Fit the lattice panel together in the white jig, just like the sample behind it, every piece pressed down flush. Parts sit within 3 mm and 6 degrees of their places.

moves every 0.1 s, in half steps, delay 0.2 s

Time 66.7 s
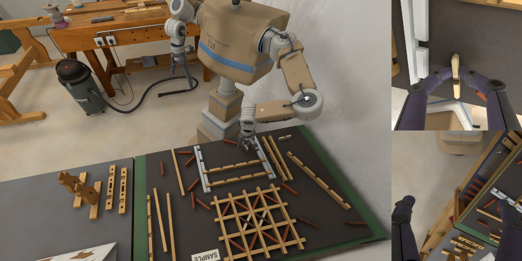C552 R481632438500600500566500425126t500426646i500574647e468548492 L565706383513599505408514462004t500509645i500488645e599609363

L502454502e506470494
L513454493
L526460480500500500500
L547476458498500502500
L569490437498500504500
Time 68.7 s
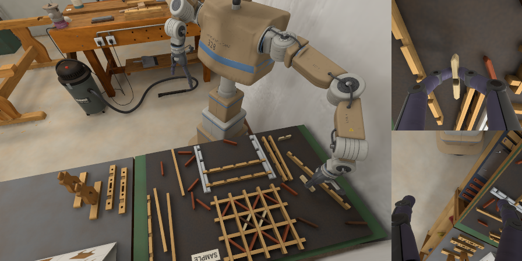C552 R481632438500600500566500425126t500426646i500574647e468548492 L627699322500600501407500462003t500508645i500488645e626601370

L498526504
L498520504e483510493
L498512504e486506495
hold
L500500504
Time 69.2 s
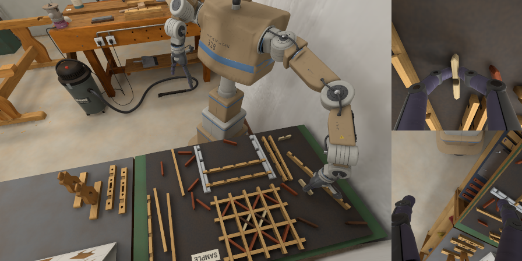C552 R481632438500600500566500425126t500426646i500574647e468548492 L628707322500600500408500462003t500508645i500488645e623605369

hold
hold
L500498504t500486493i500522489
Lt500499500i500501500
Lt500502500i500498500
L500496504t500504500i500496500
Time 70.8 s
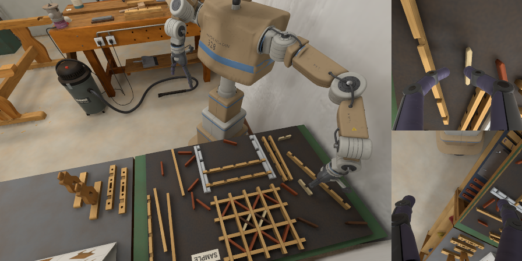C552 R481632438500600500566500425126t500426646i500574647e468548492 L635697326504600503410505456022t500519646i500481647e630599372

L521506518502494494500
L507500509
hold
L500496504
hold
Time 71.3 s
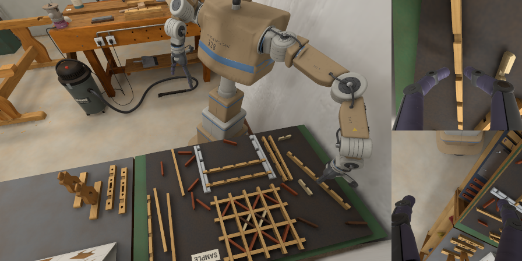C552 R481632438500600500566500425126t500426646i500574647e468548492 L646701332512599507415514448021t500519646i500481647e632600373

hold
hold
L500496506
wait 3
L498516504t500495500i500505500
L498534504500498500500
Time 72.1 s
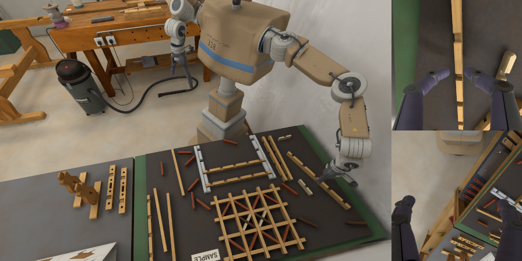C552 R481632438500600500566500425126t500426646i500574647e468548492 L646701332512599507415514449021t500519646i500481647e632600373

L498526502t500495500i500505500
Lt500495500i500505500
L500496504t500495500i500505500
Lt500499500i500501500
Lt500489495i500517492
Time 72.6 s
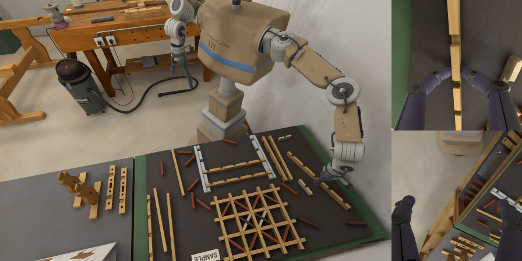C552 R481632438500600500566500425126t500426646i500574647e468548492 L645706332512599508416514448010t500513646i500486647e629603372

Lt500479488i500532481
Lt500471482i500541471
Li500539473
L500486504i500540473
L500474504
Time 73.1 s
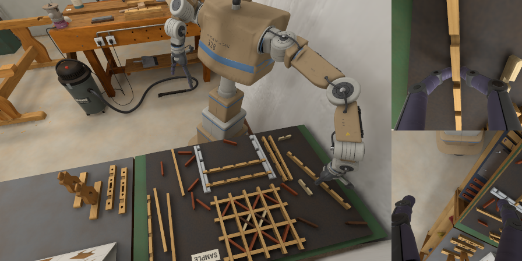C552 R481632438500600500566500425126t500426646i500574647e468548492 L645706332512599508416514448005t500510645i500489646e629603372

L500462504
L498452506
L485450511500494500500
L467456517498486500500
L436470529496476500500
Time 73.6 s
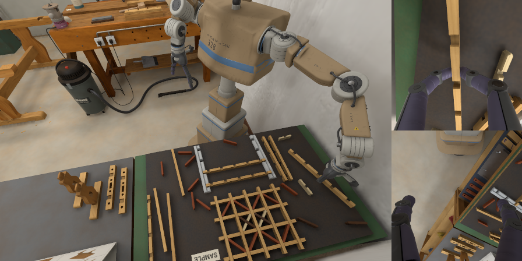C552 R481632438500600500566500425126t500426646i500574647e468548492 L645698332512599507416514447005t500510645i500488646e632599374

L409482541496466502500
L390490550496460502500
L375494554494456502500
L374496552494456504500
L371496554496454504500
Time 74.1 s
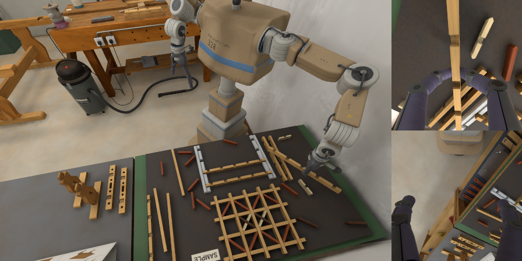C552 R481632438500600500566500425126t500426646i500574647e468548492 L620693343510599505437510423005t500510645i500489646e638595377

L371498554498454504500
L373498554498456504500
L373496554496456506500e435506461
L373496554496454506500
L376496552498454504500
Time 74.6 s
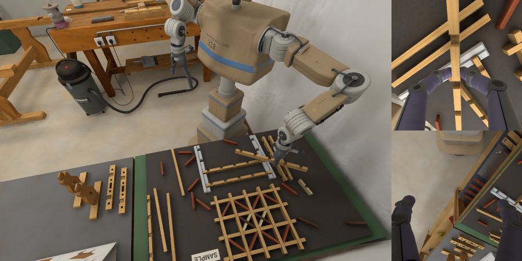C552 R481632438500600500566500425126t500426646i500574647e468548492 L589693355506600503468505405005t500510645i500489646e630597372

L378500553498456504500
L382504551498456504500
L396508546498458504500
L425512536498468504500
L452512522498480504500e450510498
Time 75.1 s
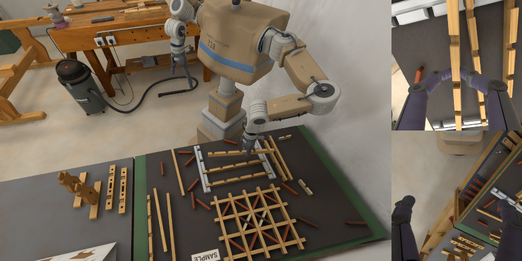C552 R481632438500600500566500425126t500426646i500574647e468548492 L557694368502600501507501400005t500510645i500489646e606600363

L479508512500490502500
L494500506
hold
L500496502500500502500
hold
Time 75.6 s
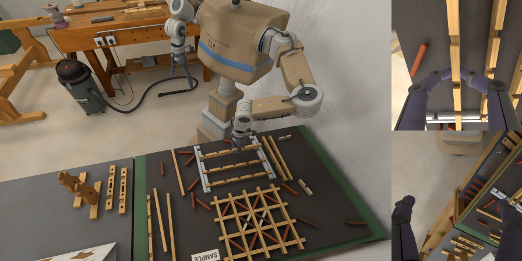C552 R482632438500600500566500425126t500426646i500574647e468548492 L548697372500600500520500402005t500510645i500489646e594603362

L502496502
L502496502502500500500
L504500500508500503500
L506504498512500505500
L504512500
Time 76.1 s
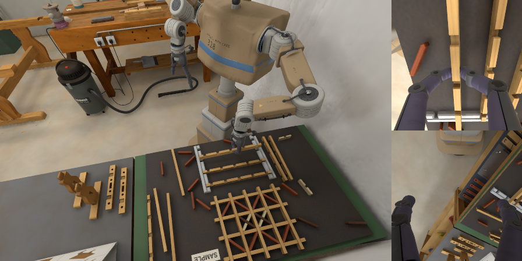C552 R481632438500600500566500425126t500426646i500574647e468548492 L548697372499600502520502402005t500510645i500489646e595603362

L502520502504500502500
L500524504
L500522502
L500520502
L502516502
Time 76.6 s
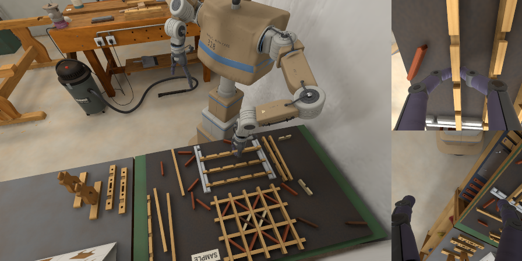C552 R481632438500600500566500425126t500426646i500574647e468548492 L549702371497600507520508402005t500510645i500489646e597605363

L504508504
L506508504
L508510505
L506512502
L506516502
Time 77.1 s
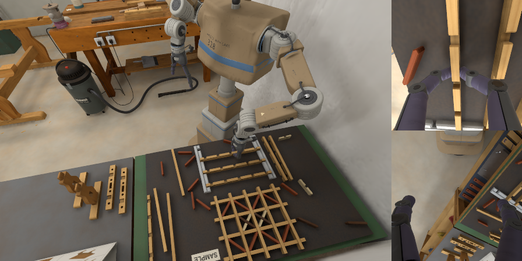C552 R481632438500600500566500425126t500426646i500574647e468548491 L549705371497600507520508402005t500510645i500488646e597607363

L506516502
hold
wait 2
L504500502t500486493i500523489
L502496502t500501500i500501500
L502496502t500502500i500498500
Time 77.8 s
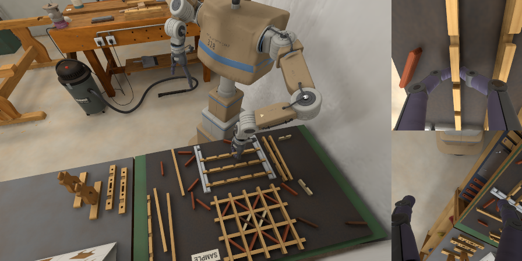C552 R481632438500600500566500425126t500426646i500574647e468548491 L549707371496600507520508402005t500509645i500488646e597608363

L502494502t500504500i500497500
L502486502t500506500i500496500
L500476504t500507501i500496500
L500470504
L500466504500502500500
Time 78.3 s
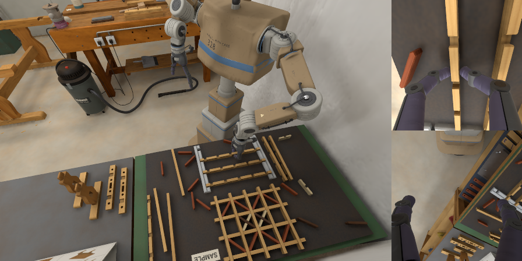C552 R482632438500600500566500425126t500426646i500574647e468548492 L549705371497600507520508402016t500515645i500483646e597607363

L499462512498508500500
L498462524496518500500
L497474544494534500500
L495488562494548500500
L497506570492554497500e456506499
